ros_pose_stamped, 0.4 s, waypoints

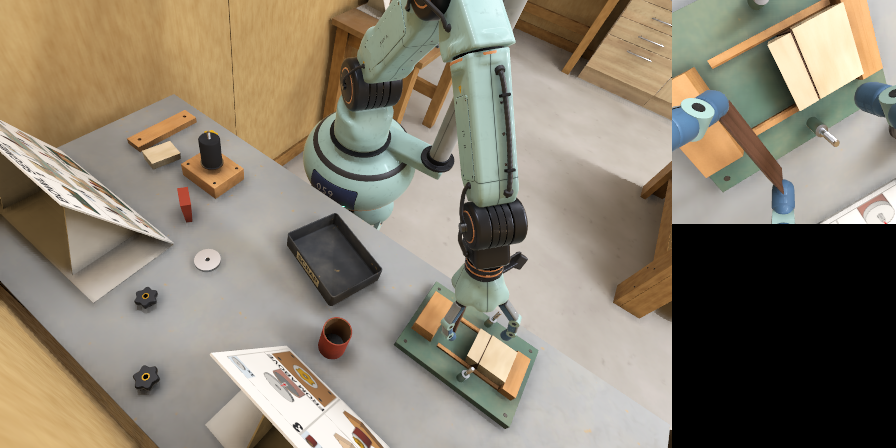R 305 440 969, 1 32 -95, 87 47 17, 89, tips 0 -49 147, 51 29 147, -44 25 146. Base. Camera 757 289 1609, -59 -22 -77, -51 85 16
pose: {position: {x: 0.3051, y: 0.4403, z: 0.9686}, orientation: {x: -0.495, y: -0.853, z: -0.145, w: 0.077}}
gripper: {position: 0.0892}
thumb: {thumb_x: 0.0000, thumb_y: -0.0487, thumb_z: 0.1465}
index: {index_x: 0.0509, index_y: 0.0292, index_z: 0.1465}
middle: {middle_x: -0.0440, middle_y: 0.0246, middle_z: 0.1464}
base: {forward: 0.0000, left: 0.0000, turn_left: 0.000}

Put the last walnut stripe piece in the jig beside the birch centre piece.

pose: {position: {x: 0.2957, y: 0.4822, z: 0.9559}, orientation: {x: -0.532, y: -0.829, z: -0.156, w: 0.077}}
gripper: {position: 0.0737}
thumb: {thumb_x: 0.0000, thumb_y: -0.0400, thumb_z: 0.1457}
index: {index_x: 0.0504, index_y: 0.0295, index_z: 0.1466}
middle: {middle_x: -0.0354, middle_y: 0.0137, middle_z: 0.1453}
base: {forward: -0.0001, left: -0.0002, turn_left: 0.000}
